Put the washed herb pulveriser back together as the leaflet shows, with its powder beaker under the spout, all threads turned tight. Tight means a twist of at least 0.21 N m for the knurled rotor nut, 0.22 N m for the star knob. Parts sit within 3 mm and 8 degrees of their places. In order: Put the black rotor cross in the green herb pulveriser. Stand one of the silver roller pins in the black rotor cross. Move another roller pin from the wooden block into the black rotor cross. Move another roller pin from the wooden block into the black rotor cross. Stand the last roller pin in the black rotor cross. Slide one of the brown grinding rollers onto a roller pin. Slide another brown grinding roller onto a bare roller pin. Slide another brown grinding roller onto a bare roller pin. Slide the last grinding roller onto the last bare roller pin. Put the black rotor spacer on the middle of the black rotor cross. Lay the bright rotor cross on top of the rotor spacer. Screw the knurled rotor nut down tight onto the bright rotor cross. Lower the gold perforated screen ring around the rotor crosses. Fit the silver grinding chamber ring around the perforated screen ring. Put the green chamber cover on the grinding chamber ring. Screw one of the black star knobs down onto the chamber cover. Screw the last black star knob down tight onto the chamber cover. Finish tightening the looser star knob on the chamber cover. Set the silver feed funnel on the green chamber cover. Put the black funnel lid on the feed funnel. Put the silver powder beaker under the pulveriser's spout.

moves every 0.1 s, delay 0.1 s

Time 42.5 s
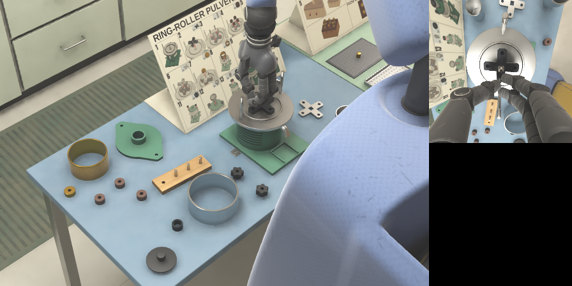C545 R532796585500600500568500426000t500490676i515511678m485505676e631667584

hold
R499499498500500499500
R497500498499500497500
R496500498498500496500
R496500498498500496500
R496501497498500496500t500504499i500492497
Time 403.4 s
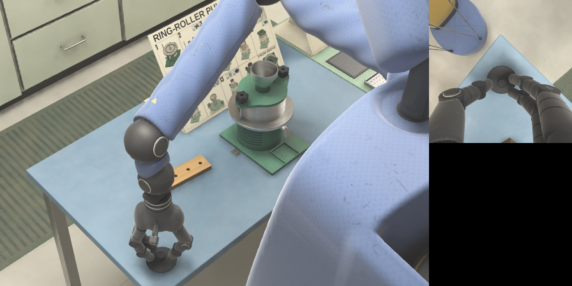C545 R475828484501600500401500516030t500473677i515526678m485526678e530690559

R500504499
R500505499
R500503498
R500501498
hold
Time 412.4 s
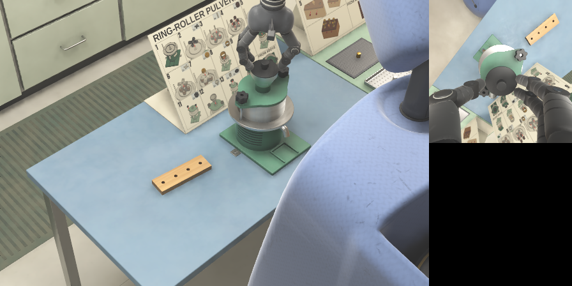C545 R538770590499600503401498513060t500458677i515540678m485540678e640645579

R501479503
R503474510501498500500
R507482523503493499500e507490496
R511498535505489499500e505497498
R511519539507487499500e504510502
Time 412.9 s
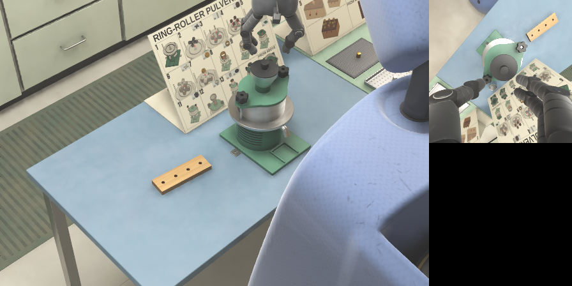C545 R541762598498600506400498505060t500458677i515540678m485540678e643641577

R511539536508486500500e504521505
R511549532509485500500e505526506
R511552529509485501500e506530506
R510552528509485502500e510530504
R510551528509485503500e511530503
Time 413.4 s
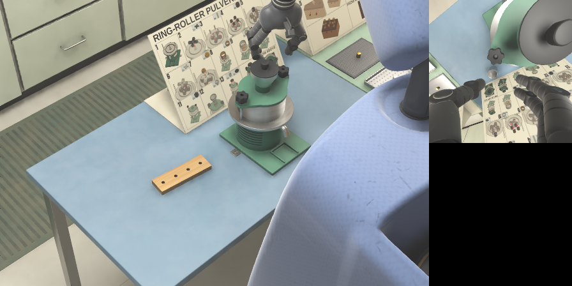C545 R547785618495598518402499478060t500458677i515540678m485540678e644650579

R510550526509485503500e510532503
R509549525509486503500
R508543520507488503500e515540501
R506535514505491503500e519544499
R504526508504495502500e516539498
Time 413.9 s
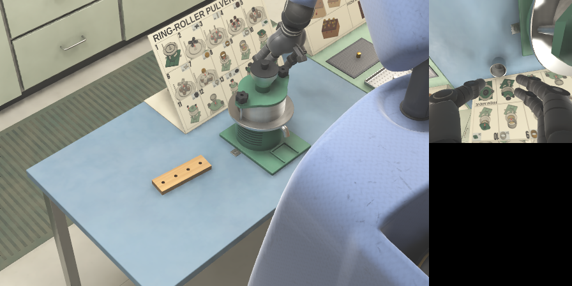C545 R551811632486595528411500454060t500458677i515540678m485540678e649666580

R502517504e510531499
R500509500e507522498
R500504498e506516498
hold
R499499499500500501500
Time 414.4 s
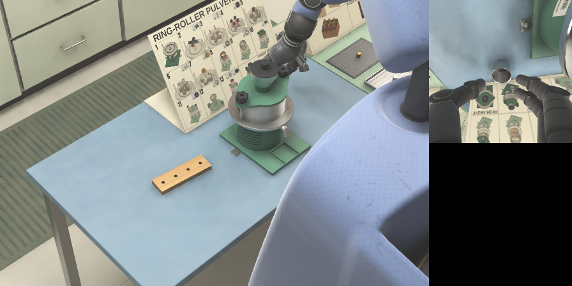C545 R552818634484594530412501452060t500458677i515540678m485540678e654680579

hold
hold
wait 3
R500499499
R500501499
R500503499
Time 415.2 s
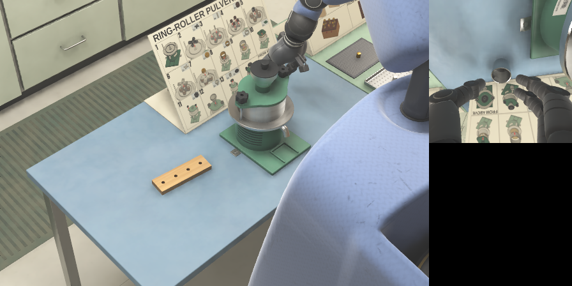C545 R552818634483594530412500452060t500458677i515540678m485540678e655680579

R500503499
R499503499
R499503499
R500504499
R500504498
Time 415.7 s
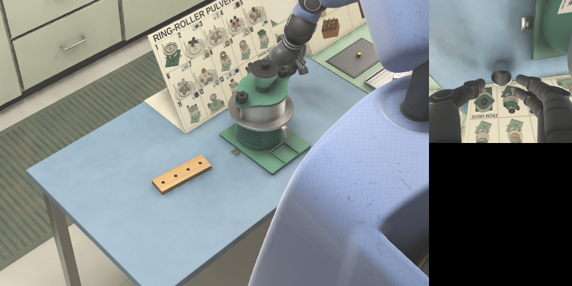C545 R552821635483594530412500452060t500458677i515540678m485540678e654682580

R500503498
R500503499
R500503499
R499503499
R499503499
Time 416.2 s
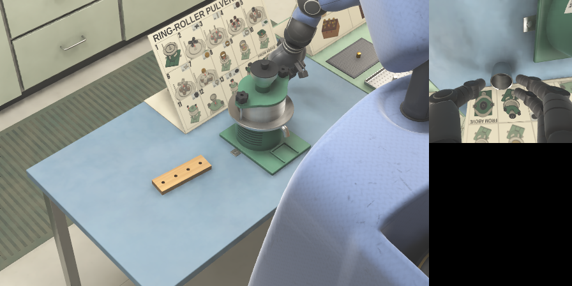C545 R552824635483594530412500452060t500458677i515540678m485540678e653683580

R500504498
R501504498
R501503499
R500503499
R499504498
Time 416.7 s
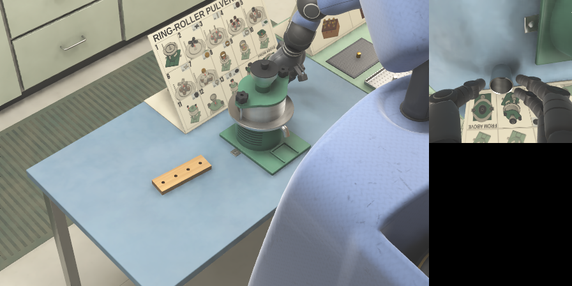C545 R552827635483594530412500452060t500458677i515540678m485540678e652685580

hold
R500500499
R500498499
hold
hold
hold
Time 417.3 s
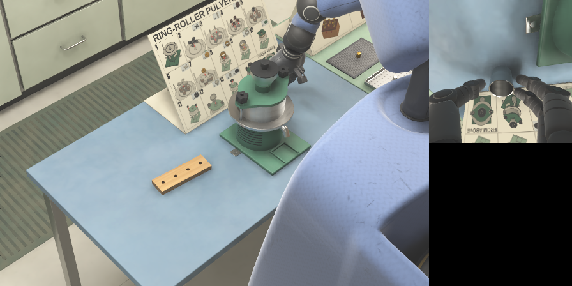C545 R552828635483594530412500452060t500458677i515540678m485540678e652686580

Rt500505500i500495500m500495500
hold
Rt500505500m500495500
Rt500505500i500495500m500495500
Rt500505500i500495500m500495500
Rt500505500m500495500
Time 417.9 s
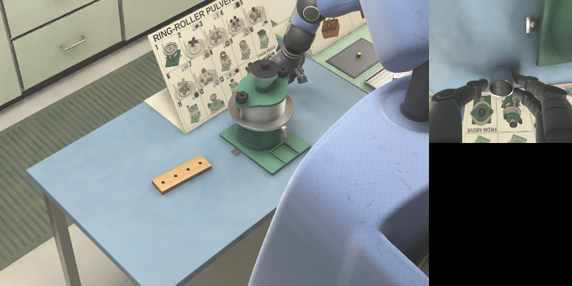C545 R552828635483594530412500452049t500463677i515535678m485535678e652686580

Rt500505500i500495500m500495500
Rt500501500i500500501m500495500
Rm500495500
Rt500501500i500499500m500499500
Rt500506499i500496499m500498499
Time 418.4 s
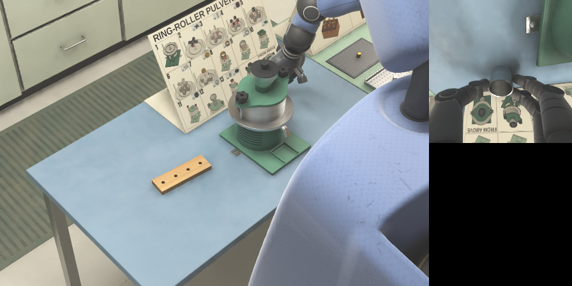C545 R552828635483594530412500452041t500466677i515533679m485528678e652686580

Rt500509498i500493498m500496499
Rt500506498i500496499m500497499
Rt500506498i500495499m500496499
Rt500507498
Ri500494498m500495498
R500496499e497497501
R500493499e497495501
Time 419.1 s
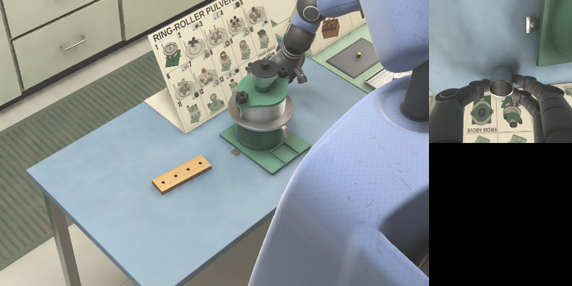C545 R552828635483594530412500452039t500469676i515532678m485528678e652686580

R502486498t500508498i500494499m500495499e505495499
R508479497i500493499e513495496
R517469497500499500500t500509498m500494499e522487493
R526464496500497500500i500492498m500493498
R534462490500496499500t500510497
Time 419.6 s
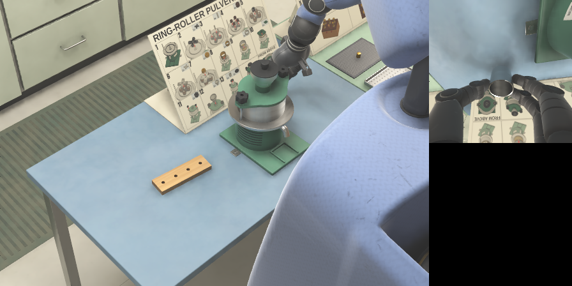C545 R556820634483594530413500451039t500469676i515532678m485528678e658680578

R539460481500496499500
R536467468500495500500
R529479453500495500500e544498477
R520489443500495499500e534499480
R511496438500495499500e526503484
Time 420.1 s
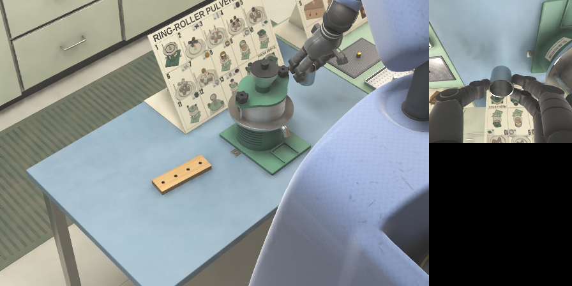C545 R574803620480594529417500444038t500469676i515532678m485528678e684675566

R504501437499495499500e519506487
R498503436499495500500e512506493
R490505437499495500500e501504498
R484506439499495500500e491504506
R480511442499496500500e481505514
